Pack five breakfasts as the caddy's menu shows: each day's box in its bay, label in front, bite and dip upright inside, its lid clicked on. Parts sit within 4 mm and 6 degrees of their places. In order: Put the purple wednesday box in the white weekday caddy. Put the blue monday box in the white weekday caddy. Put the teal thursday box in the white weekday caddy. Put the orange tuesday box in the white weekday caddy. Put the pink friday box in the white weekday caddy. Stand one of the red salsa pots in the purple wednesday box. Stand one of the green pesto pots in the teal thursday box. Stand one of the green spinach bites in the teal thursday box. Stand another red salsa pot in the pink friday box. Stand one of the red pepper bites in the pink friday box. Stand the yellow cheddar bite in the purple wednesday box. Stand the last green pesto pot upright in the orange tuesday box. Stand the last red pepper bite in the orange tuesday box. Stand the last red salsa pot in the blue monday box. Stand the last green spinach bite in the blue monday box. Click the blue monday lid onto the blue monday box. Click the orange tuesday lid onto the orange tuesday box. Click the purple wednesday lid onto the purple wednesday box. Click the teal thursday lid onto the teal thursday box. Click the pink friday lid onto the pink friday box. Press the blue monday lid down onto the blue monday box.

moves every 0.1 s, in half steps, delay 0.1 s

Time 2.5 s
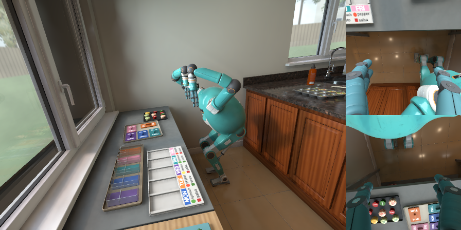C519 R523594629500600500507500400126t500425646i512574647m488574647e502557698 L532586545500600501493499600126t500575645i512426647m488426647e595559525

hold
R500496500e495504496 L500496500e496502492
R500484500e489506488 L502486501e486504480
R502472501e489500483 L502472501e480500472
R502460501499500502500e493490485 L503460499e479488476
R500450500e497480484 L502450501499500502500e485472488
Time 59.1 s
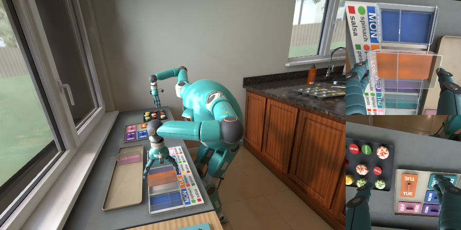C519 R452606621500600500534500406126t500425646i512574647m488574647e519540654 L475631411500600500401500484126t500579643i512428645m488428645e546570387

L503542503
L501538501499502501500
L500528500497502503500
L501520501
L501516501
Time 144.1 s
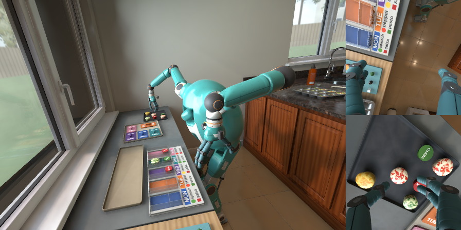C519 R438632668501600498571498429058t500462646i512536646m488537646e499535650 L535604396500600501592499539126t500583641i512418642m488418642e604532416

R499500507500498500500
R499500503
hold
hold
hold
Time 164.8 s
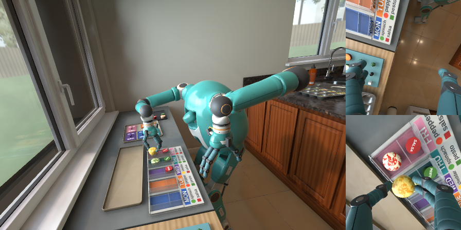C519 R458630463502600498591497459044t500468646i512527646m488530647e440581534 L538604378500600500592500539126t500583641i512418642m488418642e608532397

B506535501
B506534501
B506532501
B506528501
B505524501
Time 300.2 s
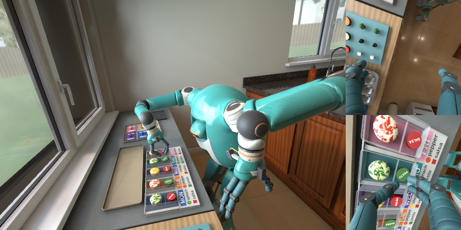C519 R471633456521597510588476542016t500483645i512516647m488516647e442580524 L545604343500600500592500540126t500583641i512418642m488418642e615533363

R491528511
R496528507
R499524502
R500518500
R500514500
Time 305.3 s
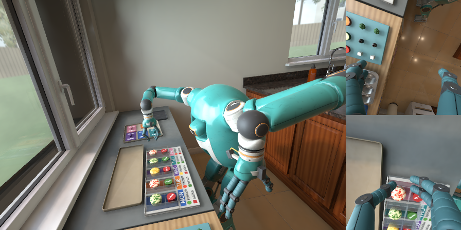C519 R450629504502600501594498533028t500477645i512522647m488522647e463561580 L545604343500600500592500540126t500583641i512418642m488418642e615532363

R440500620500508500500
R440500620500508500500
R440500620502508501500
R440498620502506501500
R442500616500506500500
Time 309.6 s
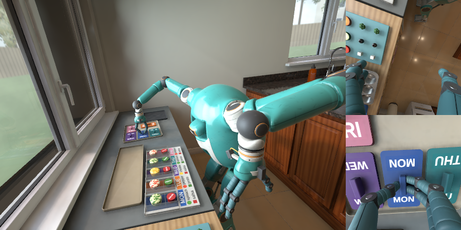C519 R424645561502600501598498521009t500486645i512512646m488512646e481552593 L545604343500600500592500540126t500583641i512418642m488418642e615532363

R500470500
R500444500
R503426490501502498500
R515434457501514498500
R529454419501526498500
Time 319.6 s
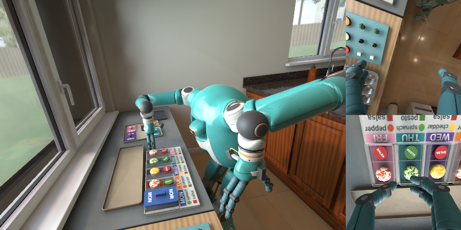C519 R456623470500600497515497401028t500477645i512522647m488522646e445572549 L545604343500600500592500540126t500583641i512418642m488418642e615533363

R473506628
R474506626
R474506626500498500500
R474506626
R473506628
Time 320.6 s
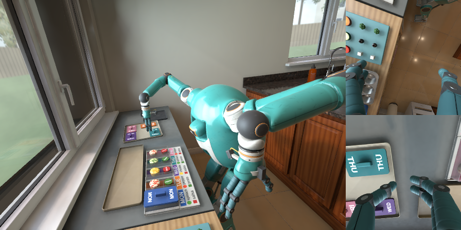C519 R442627541501600498518498402028t500477645i512522647m488522646e491540594 L545604343500600500592500540126t500583641i512418642m488418642e615533363

R472504625500498500500
R472504625
R472506627
R472506627502498501500
R472506625500496500500
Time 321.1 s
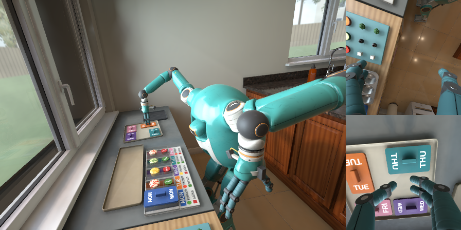C519 R434628576501600498519498402028t500477645i512522647m488522646e499535594 L545604343500600500592500540126t500583641i512418642m488418642e615533363

R473508622
R476512606
R481514584
R488516553
R495518524
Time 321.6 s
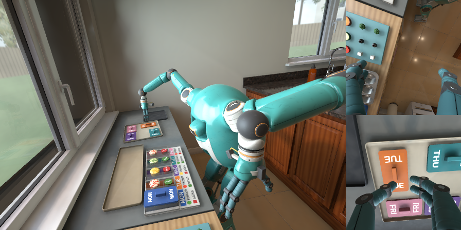C519 R429631605501600498521497402028t500477645i512522647m488522646e494540595 L545604343500600500592500540126t500583641i512418642m488418642e615533363

R498512508
R499506502
R499502502
hold
hold
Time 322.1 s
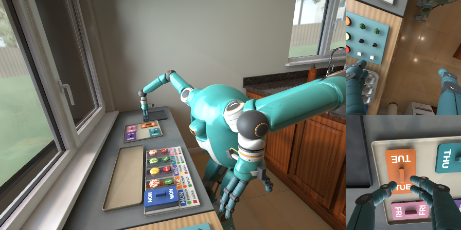C519 R428633607501600498521498402028t500477645i512522647m488522646e494541595 L545604343500600500592500540126t500583641i512418642m488418642e615533363

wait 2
R502508501499498502500
R504518501
R507530504
R507538504
R506536502
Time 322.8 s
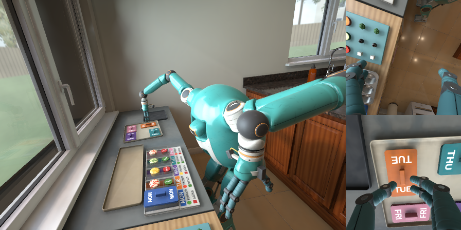C519 R429638607501600498522498402028t500477645i512522647m488522646e492542595 L545604343500600500592500540126t500583641i512418642m488418642e615533363

R502530501499498502500
R502524501
R500518500500500500500
R500510500
R500504500
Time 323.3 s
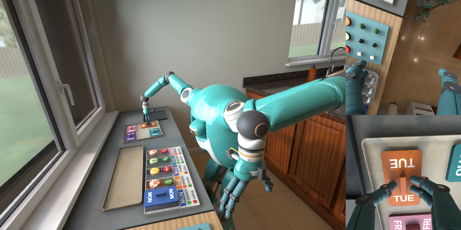C519 R430645607500600498522498403028t500477645i512522647m488522646e491544595 L545604343500600500592500540126t500583641i512418642m488418642e615533363

Rt500504500i500496500m500497500
Ri500495500m500496500
Rt500505500
Rt500505500i500495500m500496500
Rt500505500i500495500m500496500
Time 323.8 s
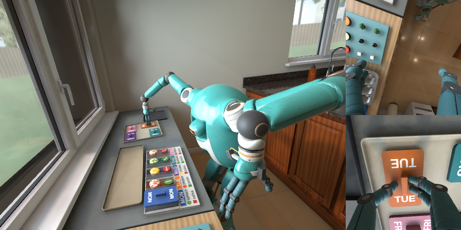C519 R430645607500600498522498403020t500481645i512518647m488518646e491544595 L545604343500600500592500540126t500583641i512418642m488418642e615533363

Rt500505500i500499500
Rt500505500i500501500m500496500
Rt500501500i500498499m500500501
Rt500505498i500493498m500496499
Rt500510495i500488496m500491496
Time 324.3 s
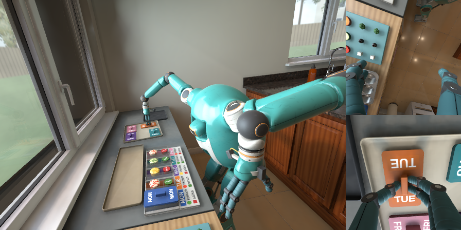C519 R430645607500600498522498403013t500486645i512516647m488516647e491544595 L545604343500600500592500540126t500583641i512418642m488418642e615533363

Rt500514493i500487495m500488495
Rm500490496
Rt500514494i500488496
Rm500490496
hold
R500498500
R500488500
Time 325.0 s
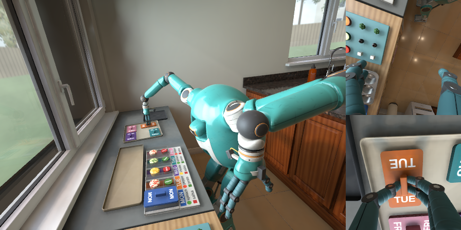C519 R430645607500600498522498403009t500488644i512514646m488514646e491544595 L545604343500600500592500540126t500583641i512418642m488418642e615533363

R500472500
R500448500
R502430492
R511436457
R520454422e534472500
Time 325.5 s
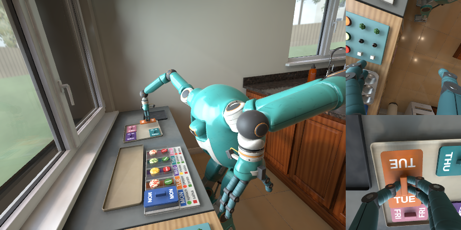C519 R431631603500600498522498403009t500488644i512514646m488514646e497538595 L545604343500600500592500540126t500583641i512418642m488418642e615533363

R527476397501502498500
R529492383
R531502378
R531502378500502500500
R533502378500504500500t500513494i500487495m500490497
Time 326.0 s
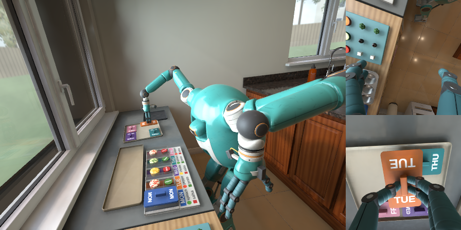C519 R438628572500600498521499402009t500488644i512514646m488514646e500533594 L545604343500600500592500540126t500583641i512418642m488418642e614533363

R534504376
R531504378499502498500
R531504378499504498500
R531502378
R529502379
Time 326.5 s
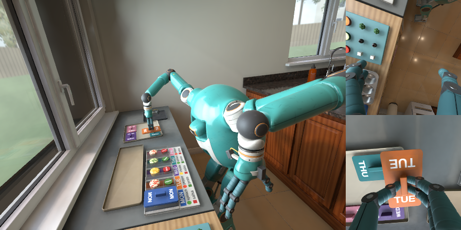C519 R447629538500600498519498402009t500488644i512514646m488514646e489542593 L545604343500600500592500540126t500583641i512418642m488418642e614533363

R529502379500502500500
R529502377500504500500e400586457
R529504377e398584437
R529502377498502501500
R531502378498504499500
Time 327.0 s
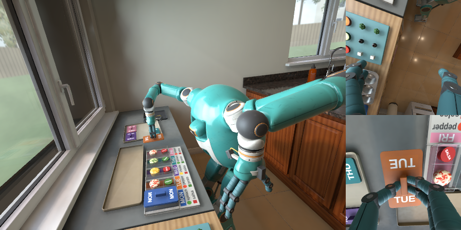C519 R454630503500600498517498401009t500488644i512514646m488514646e462565579 L545604343500600500592500540126t500583641i512418642m488418642e615533363

R532504376
R530504375498502499500
R530502375
R532502376498502499500
R532502376
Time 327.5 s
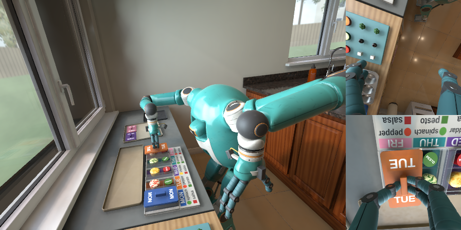C519 R463631469500600498515498401009t500488644i512514646m488514646e444580543 L545604343500600500592500540126t500583641i512418642m488418642e614533363

R529502377500502500500
R530502382500502500500
R527502399498502499500
R520500420
R514500446
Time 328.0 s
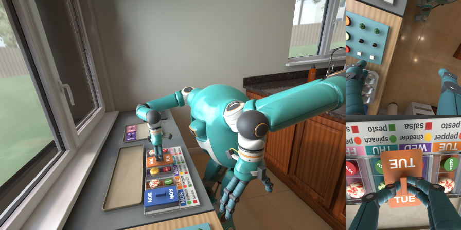C519 R470631440500600498513498401009t500488644i512514646m488514646e443583511 L545604343500600500592499540126t500583641i512418642m488418642e614533363

R509500465
R504500480
R501500490
hold
hold
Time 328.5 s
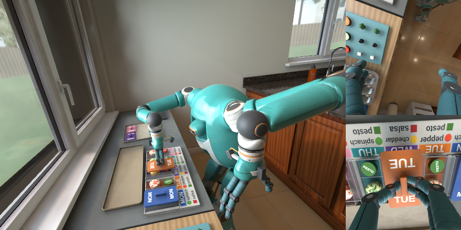C519 R471631435500600497513497401009t500488644i512514646m488514646e445583505 L545604343500600500592500540126t500583641i512418642m488418642e615533363

hold
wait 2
R501500490500502500500
R501500475
R499500454500502500500e511488457
R498500437500504500500
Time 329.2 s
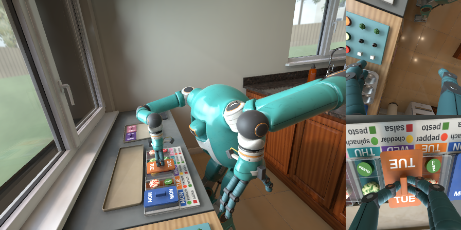C519 R471631429500600497512497401009t500488644i512514646m488514646e446582501 L545604343500600500592500540126t500583641i512418642m488418642e615533363

R499500427
R500502425500504500500
R500506439
R498514458500502500500i500486494
R499516477
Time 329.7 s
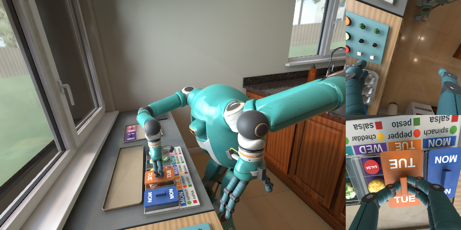C519 R471633412500600498508498400009t500488644i512513646m488514646e452581485 L545604343500600500592500540126t500583641i512418642m488418642e615533363

R500516494
R500516500
R499514502
hold
R500502500
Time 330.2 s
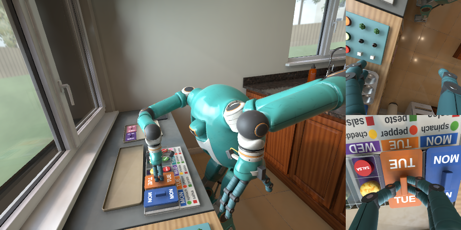C519 R471637411500600498508498400009t500488644i512513646m488514646e453583485 L545604343500600500592500540126t500583641i512418642m488418642e615533363

hold
hold
R500504500
R500510500
R500514500
R500518500
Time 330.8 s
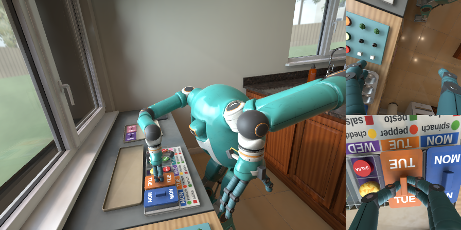C519 R471637411500600498508498400009t500488644i512513646m488514646e453583485 L545604343500600500592500540126t500583641i512418642m488418642e615532363

R500524500
R500526500i500488496m500490496
R500526500
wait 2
R500516500
R500508500
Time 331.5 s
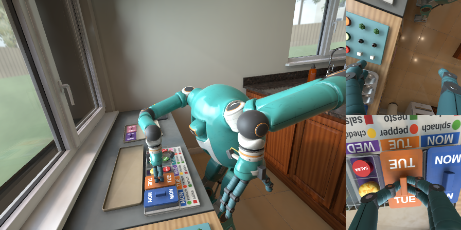C519 R471638411500600498509498400009t500488644i512513646m488514646e453584485 L545604343500600500592500540126t500583641i512418642m488418642e614533363

R500500500
R500494500
R500492500
hold
hold
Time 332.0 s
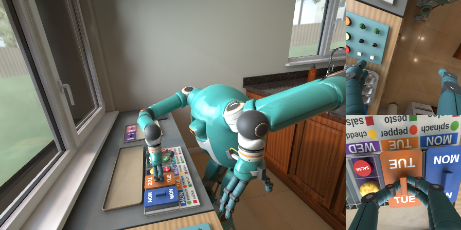C519 R471636411500600498508498400009t500487644i512513646m488514646e453583485 L545604343500600500592500540126t500583641i512418642m488418642e615533363

R499498502
hold
hold
hold
R501504498
R501508498t500511495i500491496m500492497
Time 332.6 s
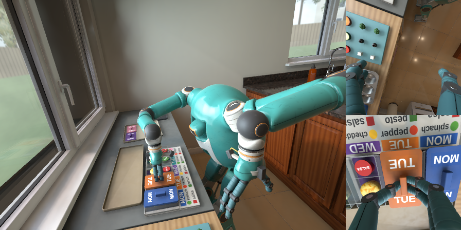C519 R471637411500600498508498400009t500487644i512513646m488514646e453583485 L545604343500600500592500540126t500583641i512418642m488418642e615533363

Rt500504499i500497499m500497499
Rt500499500i500501500m500501500
Rt500498500i500502500m500502500
Rt500497500i500503500m500503500
Rt500496500i500504500m500504500
Rt500489500i500510500m500509500
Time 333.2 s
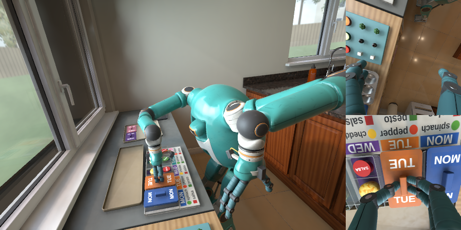C519 R471637411500600498508498400015t500484645i512516646m488516646e453584485 L545604343500600500592500540126t500583641i512418642m488418642e615533363

hold
Rt500491500
Rt500494501
Rt500496501m500501501
Rt500497501
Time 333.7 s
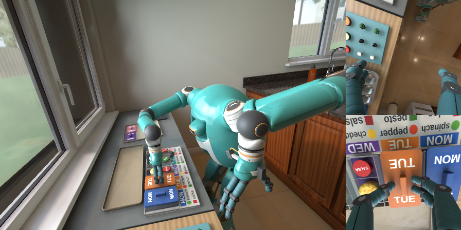C519 R471637411500600498508498400035t500473645i512525647m488525647e453583485 L545604343500600500592500540126t500583641i512418642m488418642e615533363

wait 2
R500490500
R500474500t500499501
R500448500t500501500
R498432508500502500500t500505500i500497500m500497500
R482438538500510500500t500504499i500498500m500497499e477466535
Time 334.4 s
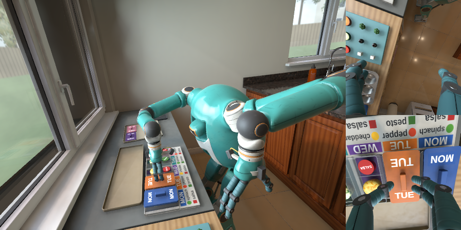C519 R471629411500600498508498400036t500472646i512525647m488525647e452578485 L545604343500600500592500540126t500583641i512418642m488418642e615533363

R463456572500520500500t500509497i500493498m500493498e462478570
R449478597500528500500t500503499i500498499m500498499e458496596
R446498609501532498500t500507498i500495499m500495499e462508610
R445506613501532498500t500500501i500500501m500500501
R443508612502532501500t500498501i500502501m500502501
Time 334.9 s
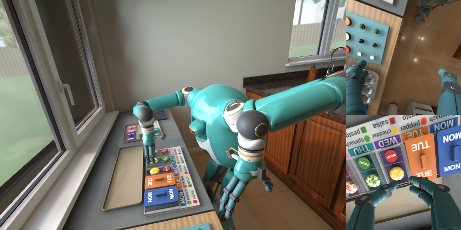C519 R459622434500600497485497401022t500480644i512520645m488519646e442577511 L545604343500600500592500540126t500583641i512418642m488418642e615533363

R442508614502532501500
R444508615500532500500
R445508613500534500500
R443508612502534499500
R443508612502532499500
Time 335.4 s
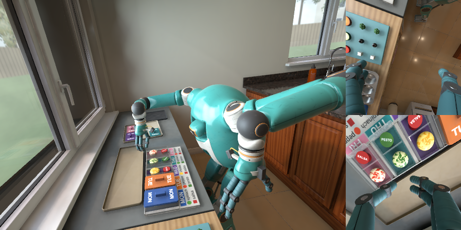C519 R444624466499600497455497411027t500477645i512522646m488521647e444578544 L545604343500600500592500540126t500583641i512418642m488418642e615533363

R443508612502532501500e534478607
R445508613500532500500e541472598
R443506612500532500500
R443508612500532500500
R443508610502532501500
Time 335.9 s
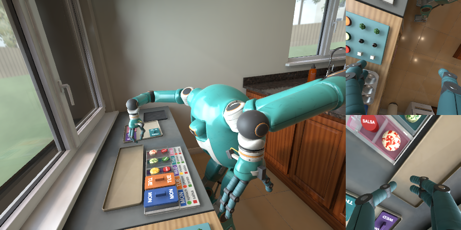C519 R428626497499600498430497429027t500477645i512522646m488521647e455571571 L545604343500600500592500540126t500583641i512418642m488418642e615533363

R443506610502534501500
R443508612500534500500
R443508612500532500500
R443506612500532500500
R443506610500532500500
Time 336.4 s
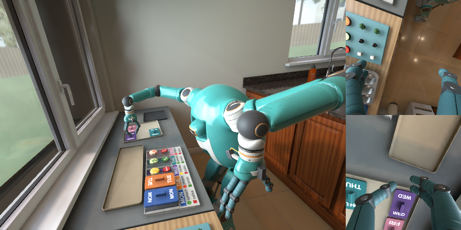C519 R412628529498600498411498454027t500477645i512522646m488521647e466565584 L545604343500600500592500540126t500583641i512418642m488418642e615533363

R444508606502532501500e515484513
R451512592502526501500
R463516572499520502500
R478518545499514502500
R490516520
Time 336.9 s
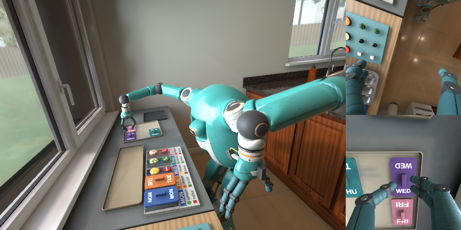C519 R400631554498600499403498477027t500477645i512522646m488521647e469564586 L545604343500600500592500540126t500583641i512418642m488418642e615533363

R496512505502502501500
R498506501
R500504500
R500502500
hold
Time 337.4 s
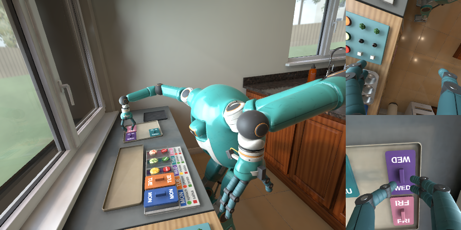C519 R399633555498600499402498479027t500477645i512522646m488521647e469565586 L545604343500600500592500540126t500583641i512418642m488418642e615533363

hold
hold
R501508498
R502518499
R504530499
R504538499
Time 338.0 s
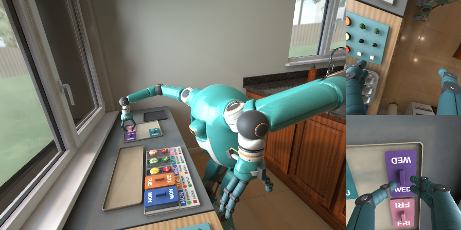C519 R400637555498600500402498479027t500477645i512522646m488521647e468566586 L545604343500600500592500540126t500583641i512418642m488418642e615533363

R502538501
R500530500
R500524500
R500518500
R500510500
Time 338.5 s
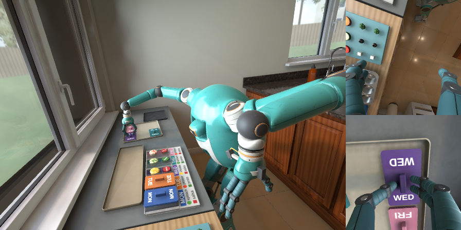C519 R400645555498600500402498479027t500477645i512522646m488521647e468569585 L545604343500600500592500540126t500583641i512418642m488418642e615533363

hold
hold
Rt500504500i500496500m500495500
hold
Rt500504500i500496500m500495500
Rt500504500i500496500m500495500
